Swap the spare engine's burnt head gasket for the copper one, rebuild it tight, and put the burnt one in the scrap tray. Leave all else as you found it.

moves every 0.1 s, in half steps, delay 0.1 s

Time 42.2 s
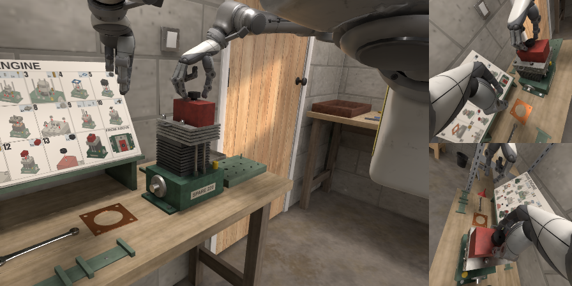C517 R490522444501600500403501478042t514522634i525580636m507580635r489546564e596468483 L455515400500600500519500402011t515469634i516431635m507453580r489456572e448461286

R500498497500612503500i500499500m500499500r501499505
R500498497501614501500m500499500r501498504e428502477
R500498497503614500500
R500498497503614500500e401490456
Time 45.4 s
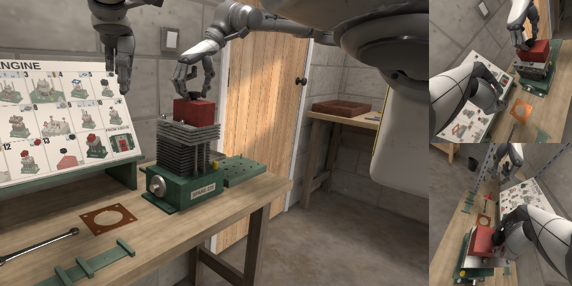C517 R490522444501600501406502467039t514523634i526579635m507578635r490544564e595470483 L455515400500600500519500402011t515469634i516431635m507453580r489456572e448461286

R503500497500610503500r500500505
R502498496501612501500
R500498497501612501500r500500502
R500498497503612500500
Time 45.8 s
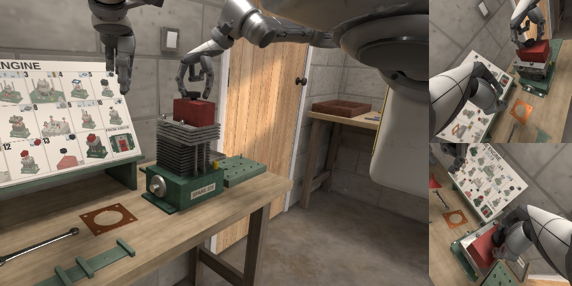C517 R490522444500600499410501544042t514522634i525580636m507580635r490543570e591472482 L455515400500600500519500402011t515469634i516431635m507453580r489456572e448461286

R501498499503610500500i500499500m500499500
R501496499503574500500t501504500i500495500m500496500e432492466
R501496499m500495500
Rt501504500i500495500m500495500
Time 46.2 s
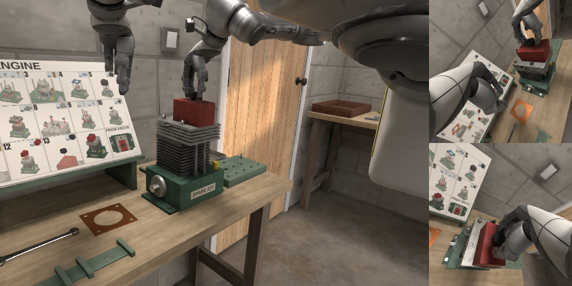C517 R489522444499600499453500588037t514524634i525577636m507577635r490543571e575472476 L454515400500600500519500402011t515469634i516431635m507453580r489456572e448461286

R504498502501504499500t500503500i500495500m500495500
R503498500501502499500t500503500i500495500m500495500
R501498499500494500500t500499500i500500499m500495500
R504500499500458500500t500502499i500498499m500499499
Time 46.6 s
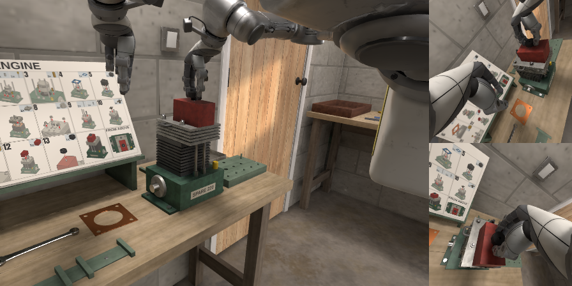C517 R489522444500600500454500589030t514526634i526573636m507572636r490543571e573471475 L455515400500600500519500402011t515469634i516431635m507453580r489456572e448461286

R504500499500418500500t501508499i500495499m500497499r500500498
R504498499500394500500t501513498i499493499m500495498r500500497e588510541
R506498500499390501500t501514497i499492498m500493497r500500497
R503498500498422504500t501513497r500500497
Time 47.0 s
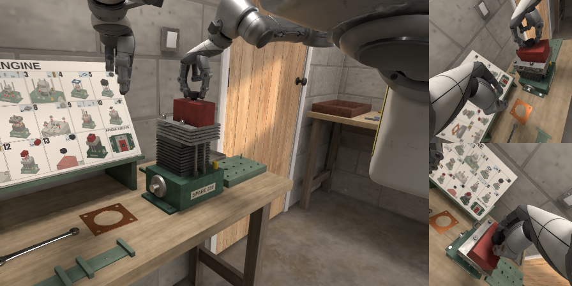C517 R489522443501600501412501548028t515528634i526572635m506572635r490543569e584472480 L455515400500600500519500402011t515469634i516431635m507453580r489456572e448461286

R503498500t501512497r500500497
R503498500499494501500t501512497m500494498r500500497
Rt501512497r500500497
Rt501512497r500501497
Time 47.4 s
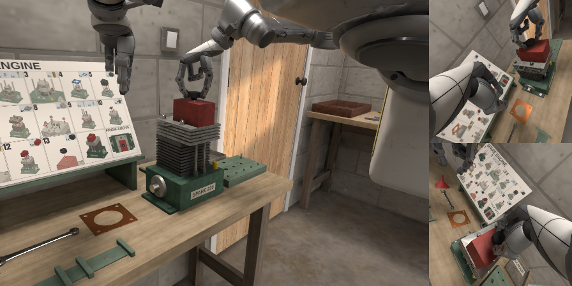C517 R489522444500600500403500525028t515527634i526572635m506572635r490543565e592473483 L455515400500600500519500402011t515469634i516431635m507453580r489456572e448461286

R503498500500496500500t501512497r500501497
R504498499500462500500t500512497
R504498499500420500500t500512497r499501498
R504498502500398500500t500512497
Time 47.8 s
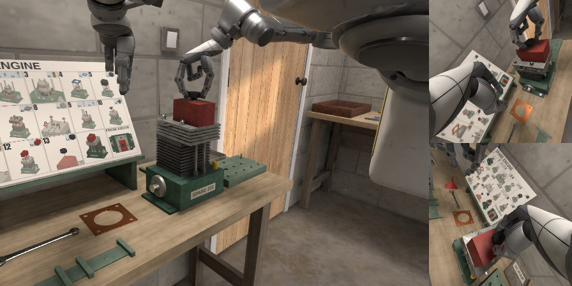C517 R489522443501600501400500507028t515528634i526572635m506572635r490544562e593473483 L455515400500600500519500402011t515469634i516431635m507453580r489456572e448461286

R504498502499396501500t500512497r500502499
R503498500497396500500t500511498m500493498
R503498500497394500500t500511498i498491498
R503498500500392500500t500511497
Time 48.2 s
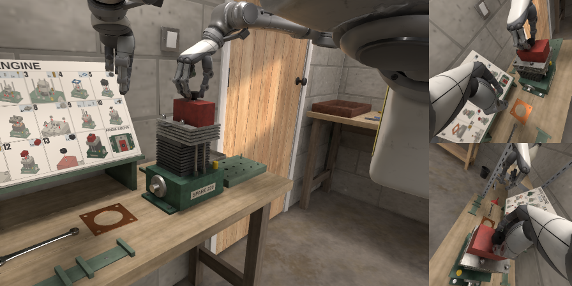C517 R489522444500600501423501437028t515528634i526572635m506573635r489546560e594472483 L455515399500600500519501402011t515469634i516431635m507453580r489456572e448461286

R503498500500390500500t500511497
R504498499499414499500t500506499i499495499m500496499e419518467
Rt500500501i500499500m500499500
R506498500501516499500t500499500i500501500m500501500
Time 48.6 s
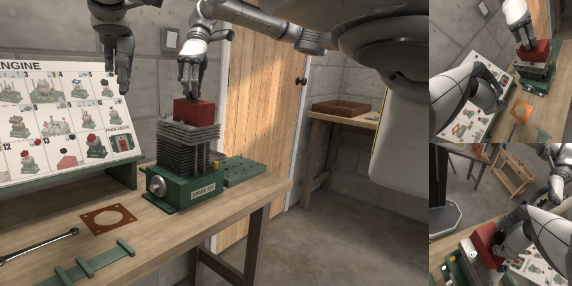C517 R489522443499600500478500402029t515527634i526572635m506572635r489546560e579478478 L454515400500600500519500402011t515469634i516431635m507453580r489456572e448461286

R504498502501570499500
R504500502500600500500i500501500m500501500e573472527
R504498502499606501500t500499500i500501500m500501500
R503498500500604503500t499495500i500505499m500505499
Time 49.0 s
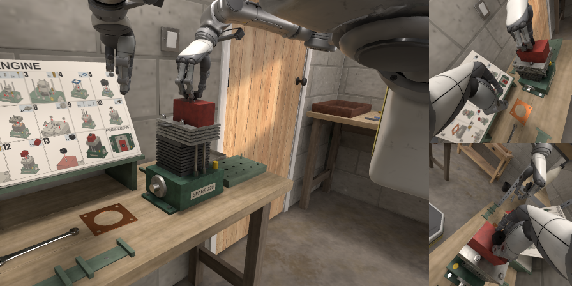C517 R489522444501600501433501426032t515527634i526575636m506575636r489546560e587474481 L455515400500600500519500402011t515469634i516431635m507453580r489456572e448461286

R503498497500600503500i500506499m500506499r500498505
R504498496500598503500m500504500r500497507e515502505
R504498496500602503500i500501500r500497507
R501498499500610503500r500499506
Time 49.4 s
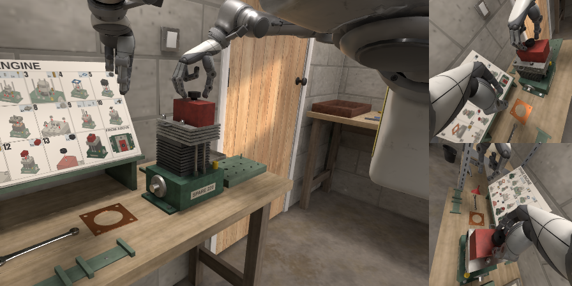C517 R490522444502600500401502489042t514522634i526581635m506580635r489544566e596469483 L455515400500600500519500402011t515469634i516431635m507453580r489456572e448461286

R500500497500612503500
R499498496501612501500m501499500
R500498497503614500500e406492462
R500496497504606499500t500501500m500499500r500500501
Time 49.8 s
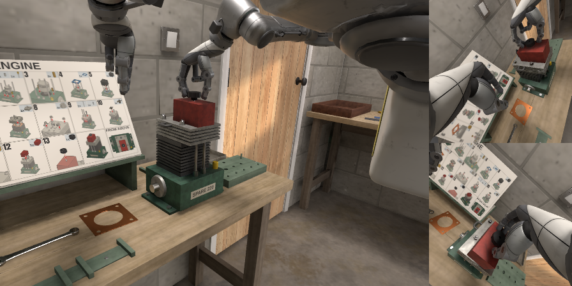C517 R490522444500600498424501565042t514522634i526580635m507580635r489543571e586471481 L455515400500600500519500402011t515469634i516431635m507453580r489456572e448461286

R502496496504562499500t501504500i500496500m500496500
R503498497m500495500
R504498502501504499500t501504500i500496500m500495500
R504498502500504500500i500497500m500495500
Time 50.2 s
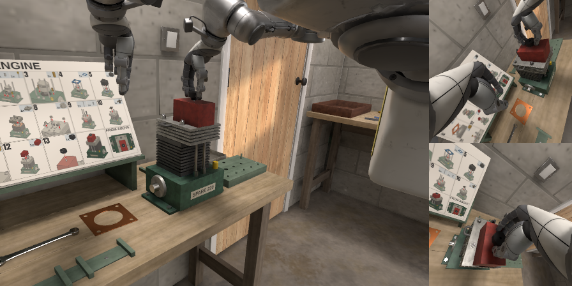C517 R489522443500600500453500589035t514525634i526577635m507575635r489543571e574470475 L454515400500600500519500402011t515469634i516431635m507453580r489456572e448461286

R503498500500500500500t500498500i500497500m500495500
R501498499500488500500i500496500m500499500
R503498500500450500500
R504500499500412500500i500497500m500501499e571506534
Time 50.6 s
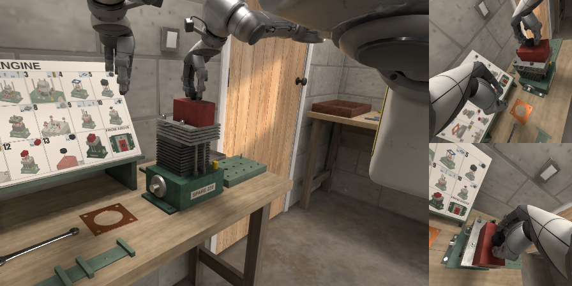C517 R489522443500600499448501585033t514524634i526573635m507573636r489543572e574470475 L454515400500600500519500402011t515469634i516431635m507453580r489456572e448461286

R506500500501392501500t500502500i499500500m500498499
R506498500500386503500t500508499i499497499m500495499r500500498
R506496500497386503500t501513498i499495499m500493498r500500497
R504496499496388501500t501513498i499493499m500493498r500500497
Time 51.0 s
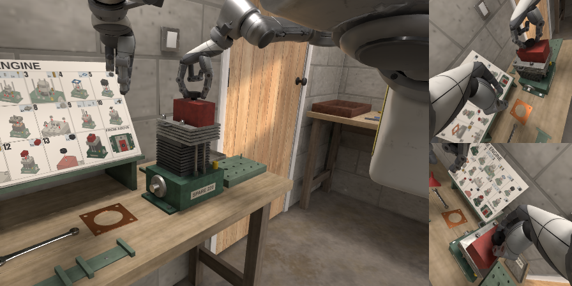C517 R489522444501600501403501524029t515527634i525573635m507572635r489543570e590471482 L455515400500600500519500402011t515469634i516431635m507453580r489456572e448461286

R503496497497394503500t500510498m500493498r500500497
R503498500499400501500t500509498i499492498r500500497
R503498500499400501500t500509498r500500497
R504498499497396500500t500509498r500500497
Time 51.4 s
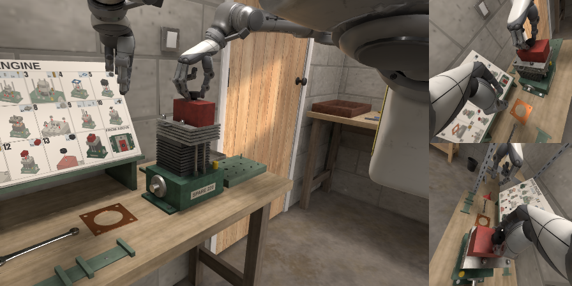C517 R489522444500600501413501451028t515528634i525573636m507572635r489543566e595470483 L455515400500600500519500402011t515469634i516431635m507453580r489456572e448461286

R504498499497392500500t500509498r500501497
R504498499499390499500t500509497r500501497e406530465
R506496497499418499500t500504499i500497499m500497499r500500499
Rt500500501i500501500m501500500r500499502
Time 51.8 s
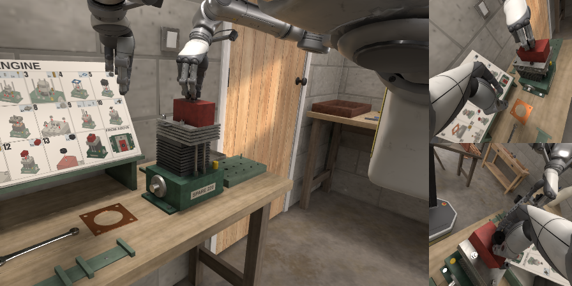C517 R489522444499600500472500404028t515528633i525573635m507571635r489544562e582476479 L454515400500600500519500402011t515469634i516431635m507453580r489456572e448461286

R506496500501524499500t500500501m500501500
R507498502501576499500m500501500
R506498503501602501500t500500499i500501500m500501500
R503498503500606503500t500499499i500502500m500500499e573456522
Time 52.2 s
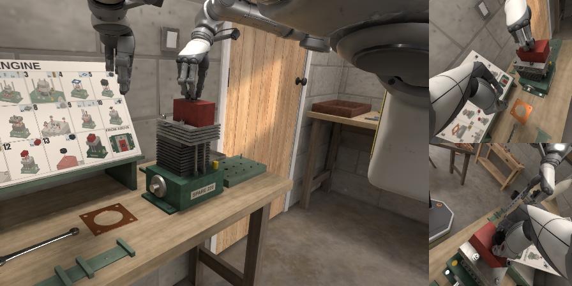C517 R490522444501600500448501415032t515527634i525574635m507575636r489543565e584475480 L455515400500600501519501402011t515469634i516431635m507453580r489456572e448461286

R501498501500604503500t499495499i500506500m499503499r500500501
R501498499500602503500t499496500i500505500m499505499r500500504
R503500494498600504500r500500505e515504505
R503498494498604504500i500500499m500502500r500500504
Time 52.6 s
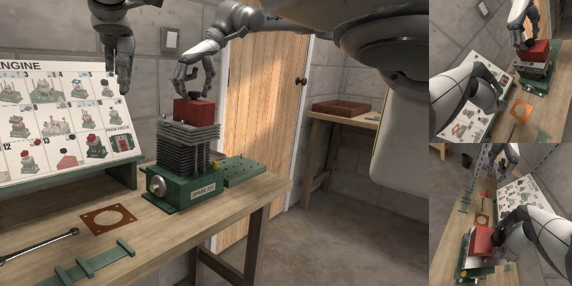C517 R490522444502600500404502473041t514523634i526580636m506579635r489543567e595466483 L455515400500600500519500402011t515469634i516431635m507453580r489456572e448461286

R502498496501610504500i500499500
R500496494503612503500m500499500r500500502
R500496494503612503500
R500496494501612501500e409492462
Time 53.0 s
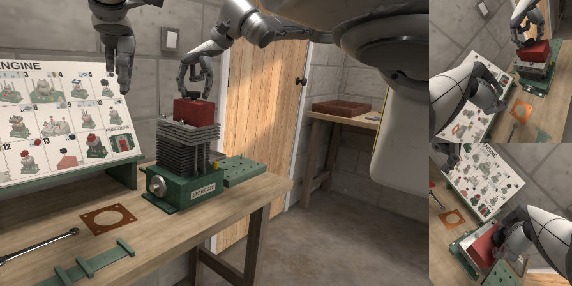C517 R490522444501600499413501550042t514522634i526580635m506580635r489543571e589469481 L455515400500600500519500402011t515469634i516431635m507453580r489456572e448461286

R500496497501602501500t500501500i500498500m500499500
R500496497503558500500t501504500i500495500m500496500
Ri500495500
R504498499503504500500t501504500i500495500m500496500
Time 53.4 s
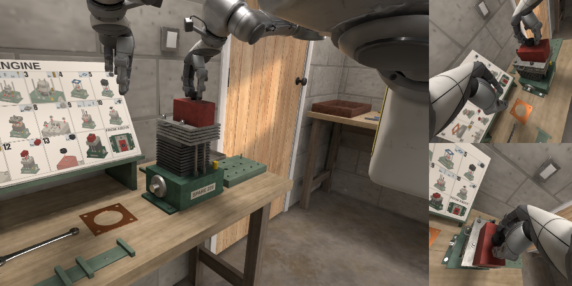C517 R489522444500600499454501589036t514524634i526576636m506577635r489543571e574468475 L454515399500600500519500402011t515469634i516431635m507453580r489456572e448461286

R504498499501504501500i500495500m500496501
R503498500500500500500t500498500i500494500m500496500
R503500500500484500500i500499499m500495500
R503500500500444500500m500495500
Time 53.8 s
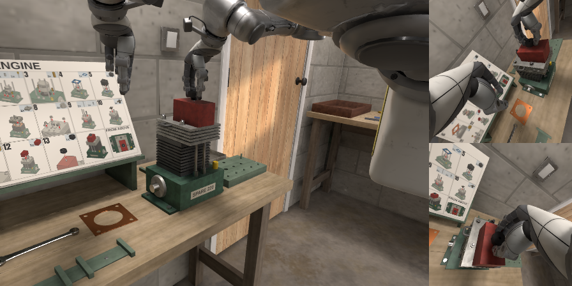C517 R489522444500600500453500589031t514525634i526572636m506572635r489543571e574467474 L455515400500600500519500402011t515469634i516431635m507453580r489456572e448461286

R504500499500408500500t500502500i499497499m501500500e577508537
R506498497499392501500t501508499i499494499m500498498r500501498
R506498497499388501500t501513498i499491499m500496498r500500497
R503498497499386501500t501513497i499489498m500493497r500500497e569502523
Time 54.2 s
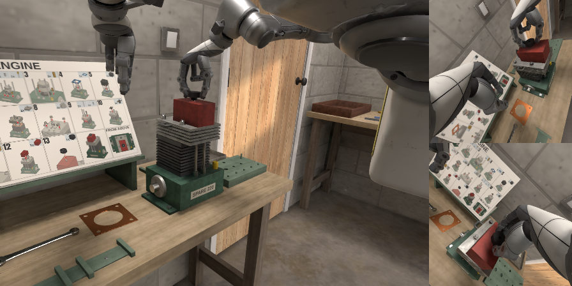C517 R489522444501600501409501542029t515527634i526573635m506572635r489544570e586468480 L455515400500600500519500402011t515469634i516431635m507453580r489456572e448461286

R503498497497388503500t500511498r500500497
R504498499496394501500t500511497r500500497
R504498499497400500500t500511497m500493498r500500497
R504498499499398501500t500511497r500500497e466546496
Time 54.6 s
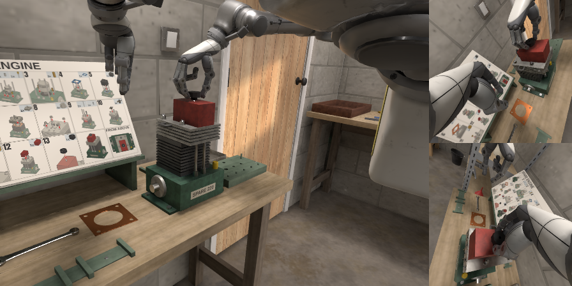C517 R489522444501600501406501465028t515527634i526572636m506571635r489543566e596467483 L455515400500600500519500402011t515469634i516431635m507453580r489456572e448461286

R504498499499392501500t500511498r500501497
R506498500497388500500t500511498r500501497
R504498499499390499500t500511498
R506498497499422499500t500511498r500501498
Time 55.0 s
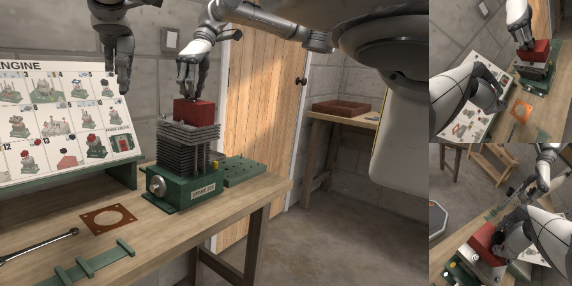C517 R489522444499600500458500409028t515527634i526572636m506571635r489544562e586476481 L454515400500600500519500402011t515469634i516431635m507453580r489456572e448461286

Rt500511497
R507498502501494499500t500510497i498492497m500495498r500501499
Rt500512497i498491497r500501499
R506498500500500500500t500512497
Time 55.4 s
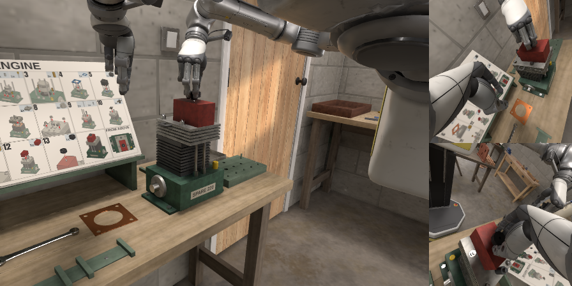C517 R489522443499600500482499402028t515527634i526571635m506571635r489546561e577479477 L455515400500600500519500402011t515469634i516431635m507453580r489456572e448461286

Rt500512498
Rt500512497
Rt500512497
R504498499500500500500t500512497
Rt500512497
Rt500512498
Rt500512498
Rt500512498
R504498499500500500500t500513497
Rt500513497
Rt500513497
Rt500513497
R504498499500502500500t500508498i499494498m500497499
R504498502501506499500t500502500i500499500m500499500
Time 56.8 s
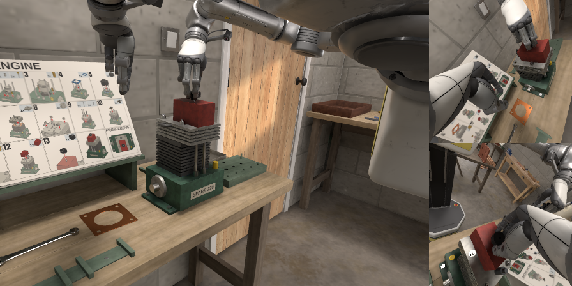C517 R489522443499600499483499402028t515526634i526571635m506570635r489546560e577479477 L455515400500600500519500402011t515469634i516431635m507453580r489456572e448461286

R506498503501522499500t500499500i500501500m500501500
R506498503501562499500
R506498503500596500500t500499500i500501500m500501500e576474530
R506498503499608501500t500499500
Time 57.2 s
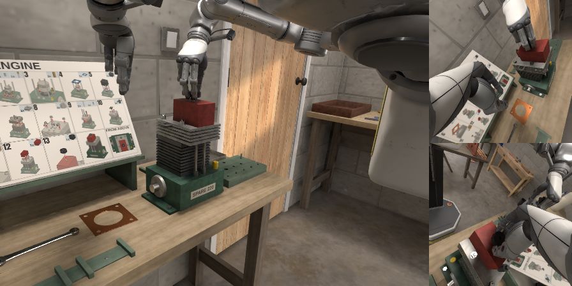C517 R489522443501600501463501407031t514525634i526573636m506572635r489546560e582478479 L454515399500600501519501402011t515469634i516431635m507453580r489456572e448461286

R504498502500608503500t499496500i500503500m500503500
R503496500500606503500i499507499m500506499r500498504
R503496497498604504500t500498500i499506499m501507499r500497507e522502506
R502498496498606504500m501504500r500498508
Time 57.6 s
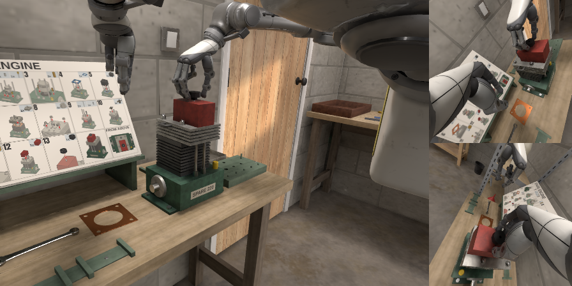C517 R490522444502600501408502460039t514522634i526577635m506577635r489545561e595469483 L455515400500600500519500402011t515469634i516431635m507453580r489456572e448461286

R502500496500610503500i500500501r500500506
R502496496503612503500m500499500r500500504
R502496496503612503500
R500496497501612501500i500499500m500499500
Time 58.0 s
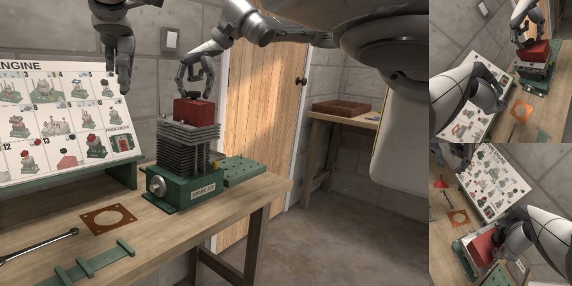C517 R490522444501600499407501537043t514521634i525580636m507581635r489544570e590472482 L455515400500600500519500402011t515469634i516431635m507453580r489456572e448461286

R500496497503608500500t500501500i500497499r500500501e402492455
R500496497504568499500t501504500i500494499m500496500
Ri500495500m500495500
R503498500501504499500t501504500i500496500m500495500
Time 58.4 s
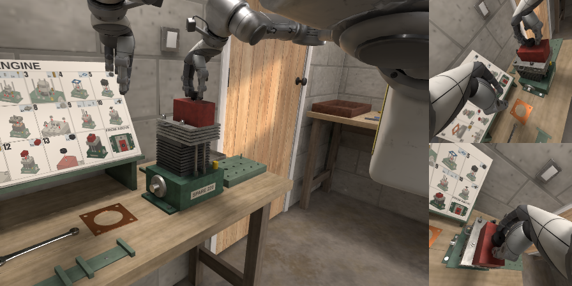C517 R489522444500600499452500588039t514523634i525577635m507579635r489543571e574471475 L454515400500600500519500402011t515469634i516431635m507453580r489456572e448460286

R504496502500504500500t501503500i500496500m500495500
R503498500501502501500t500499500i500496500m500495500
R501498499501490501500i500501500m500495500
R503498497500452500500t500504500i500499500m500499500
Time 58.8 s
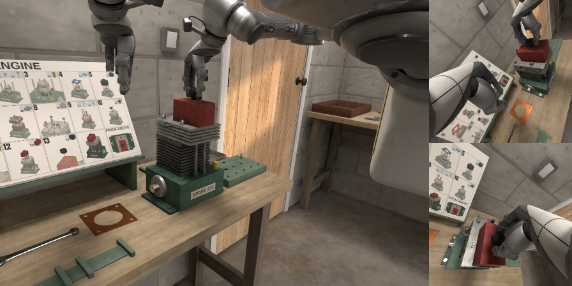C517 R489522444500600500455500589031t514525634i526572635m507572635r489543572e573471475 L455515400500600500519500402011t515469634i516431635m507453580r489456572e448461286

R504498499500414500500t501510498i499496499m500497498r500500498e571506534
R506498500499394501500t501514497i499494498m500495497r500500497
R506498500499388501500t501513497i499493498m500493497r500500497
R504498502499386501500t500512497r500500497e572498523
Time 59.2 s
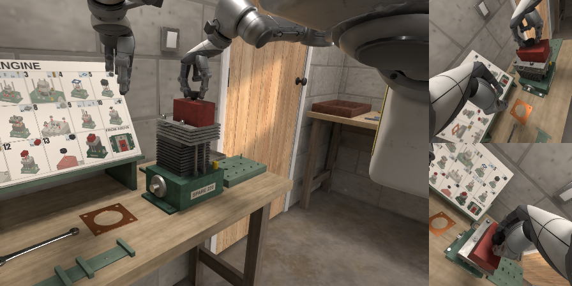C517 R489522443501600500416501555028t515528634i525573635m507572635r489543570e585472480 L455515400500600501519501402011t515469634i516431635m507453580r489456572e448461286

R504498502499386501500t500511498r500500497
R504498502497392503500t500511498r500500497
R503498503496396501500t500511497r500500497
R503498503497398500500t500511497r500501497
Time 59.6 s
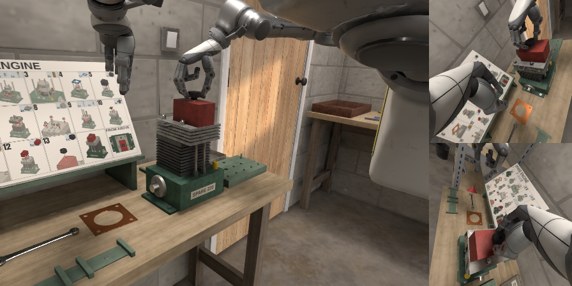C517 R489522443501600501403501476028t515528634i525573635m507572635r489543566e596470484 L455515400500600501519501402011t515469634i516431635m507453580r489456572e448461286

R503498500499394501500t500511497i499492498r500501497
R503498500499392501500t500511498
R503498500499390499500t500510498r500501498
R503496500499418499500t500505499i500496499m500497499r500501500
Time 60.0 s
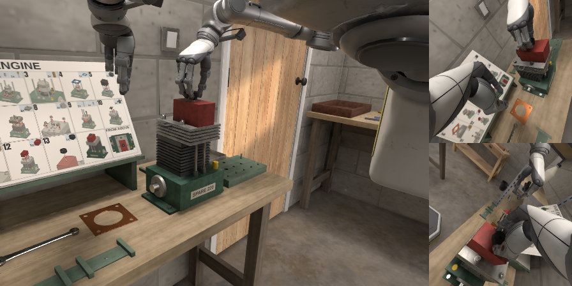C517 R489522444499600501446500416028t515528634i526573635m507572635r489544562e587475481 L455515400500600500519500402011t515469634i516431635m507453580r489456572e448461286

Rt500499500i499500500m500499500r500500501
R506498500499524499500i500501500m500501500
R506498500501576499500t500499500i500501500r500499501e556480524
R504498502500600500500i500501500m500501500
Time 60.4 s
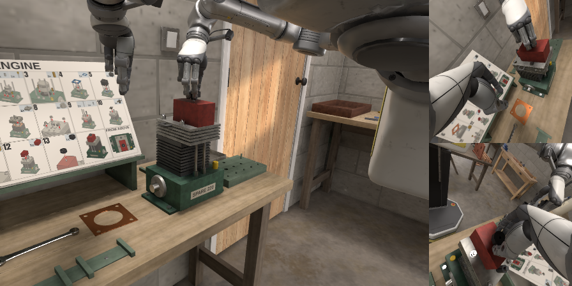C517 R489522443500600500471500404031t515526634i525574635m507573635r489545562e580478479 L454515400500600500519500402011t515469634i516431635m507453580r489456572e448461286

R506498500499606501500t500499500i500502500m500501500
R504498499499604501500t499497500i500504500m500503500
R503498497500600503500i500504500m500504499
R502498496500598503500i500502500e515500505
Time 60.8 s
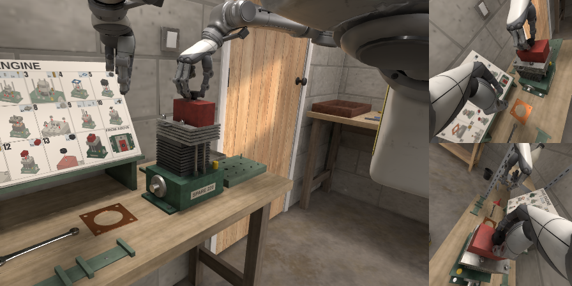C517 R490522444501600500414501449035t514525634i526577635m507576635r489544563e594470483 L455515400500600500519500402011t515469634i516431635m507453580r489456572e448461286

R504500496500604503500t500498500m500502500r500499504
R503500497500610503500r500499506
R500498497501612501500r500500506
R500498497501614501500r500500504
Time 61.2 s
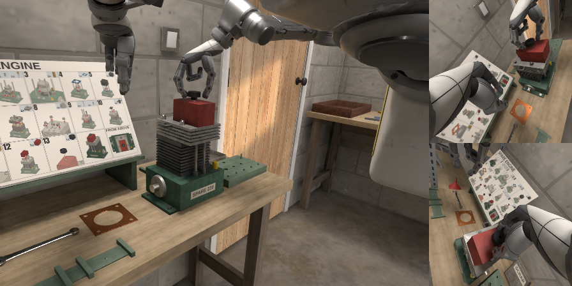C517 R490522444501600499402501521040t514523634i526579635m507579635r489543567e593471483 L455515400500600500519500402011t515469634i516431635m507453580r489456572e448461286

R500498497503614500500e404490459
R501498499503602500500t500501500i500498500m500498500r500500502
R503496497504558499500t501504500i500495500m500495500r500500501
Ri500495500
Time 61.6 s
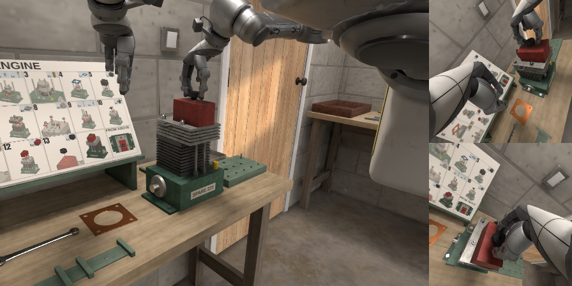C517 R489522444499600499447501585040t514523634i526579635m507579635r489543571e576470476 L454515400500600500519500402011t515469634i516431635m507453580r489456572e448461286

R504498502501504499500t501504500i500495500m500495500
R504500502500504500500t500503500i500495500m500495500
R503500500500500500500t500498500i500499500m500495500
R501498499500496500500t500499500i499499500m499500500
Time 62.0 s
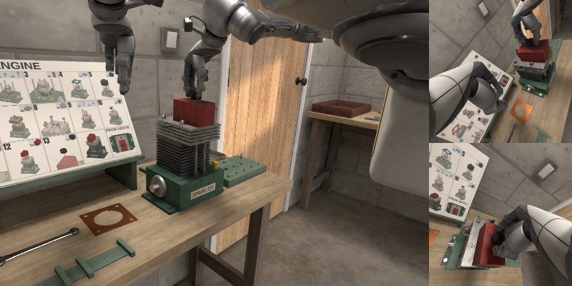C517 R490522444500600500455500589030t515526634i526573636m507573635r489543571e573469475 L455515400500600500519500402011t515469634i516431635m507453580r489456572e448461286

R503498497500498500500t500506499i499496499m500499499r500500499
R504498499500496500500t501511498i499494498m500496498r500500497
R503500500500464500500t501510498r500500497
R503498500500430500500t500509498i499493498m500495498r500500497e557506528
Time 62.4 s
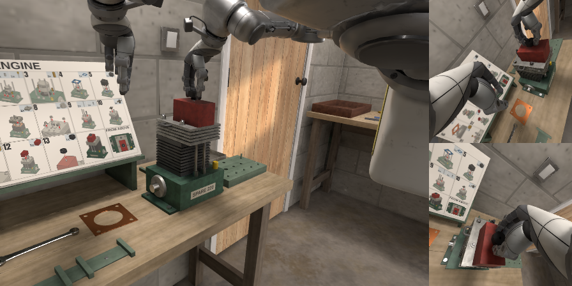C517 R489522443500600500453500588029t515527634i526573635m507572635r489543570e574469475 L455515400500600500519500402011t515469634i516431635m507453580r489456572e448461286

R504498499500412500500t500509498r500500497
R504498499499410501500t500511498i499493499m500495499r500500497e573508530
R504498499499408501500t501512497i499492498m500494498r500500497
R504498499499408501500t501513497r500501497
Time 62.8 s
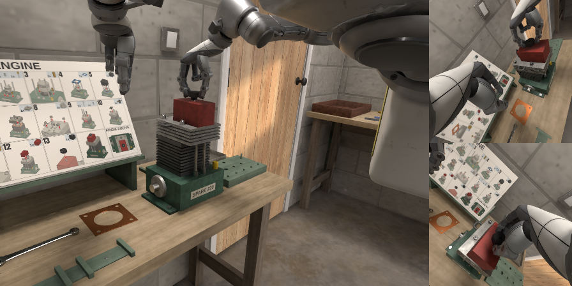C517 R489522444501600500413501549028t515527634i525573635m507572635r489543566e587470481 L455515400500600500519500402011t515469634i516431635m507453580r489456572e448461286

R503498500499410501500t500512497i499491498r500501497
R503498500497410503500t500512497r500501497
R504498502499410501500t500512497r500501498
R504498502499414501500t500512497
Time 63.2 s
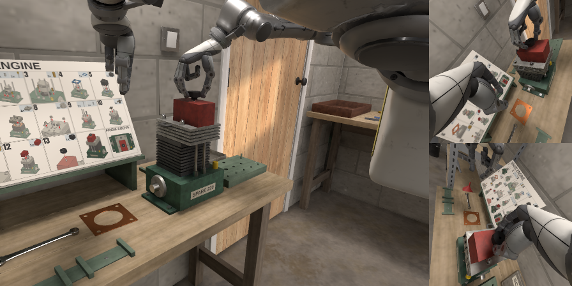C517 R489522443501600501401501484028t515528634i526572635m507571635r489544562e596470483 L455515400500600500519500402011t515469634i516431635m507453580r489456572e448461286

R503496500497434500500t500512497r500502499
R503494500497452500500t500512497
R503494500499460499500t500512497
R504496499499462499500t500512497e471510492
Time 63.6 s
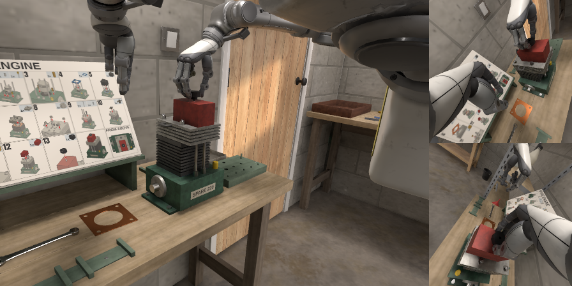C517 R489521444499600500423500436028t515528634i526572636m507572635r489547560e592472483 L455515400500600500519500402011t515469634i516431635m507453580r489456572e448461286

R504496499500462500500t500512497
R504494499500462500500t500512497
R504494499499462499500t500512497
R503496500499466499500t500513497
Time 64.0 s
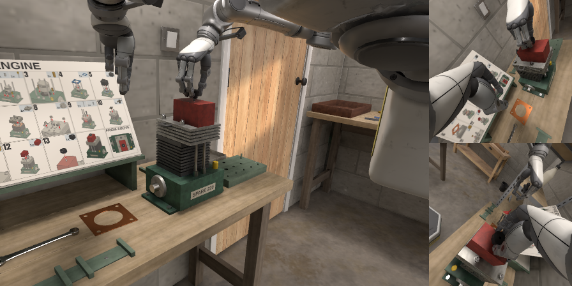C517 R489521443499600500441500419028t515528634i526572636m507572635r489547560e588473482 L455515400500600500519500402011t515469634i516431635m507453580r489456572e448461286

R503498500500480500500t500513497
Rt500513497
Rt500513497
Rt500513497
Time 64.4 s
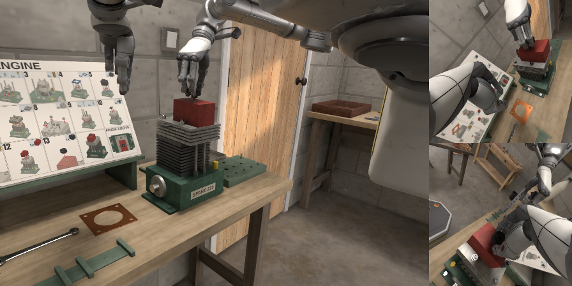C517 R489520444499600499455499411028t515528634i526572636m507571635r489547560e584475480 L455515400500600500519500402011t515469634i516431635m507453580r489456572e448461286

R504498499501496499500t500513497
R504496499501482499500t500513497
R503496500500470500500t500513497
R503496500500464500500t500513497
